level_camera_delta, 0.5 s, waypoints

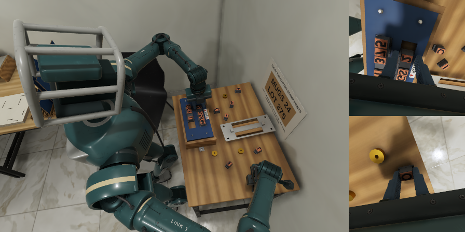R 215 834 164, 0 100 1, -7 1 -100, 25. L 18 755 534, 0 100 0, 99 0 12, 34. Base. Camera 856, -12 84 54, 99 14 0

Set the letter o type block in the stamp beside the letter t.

R500498500500500500489 L549488531500580500503 B500500500
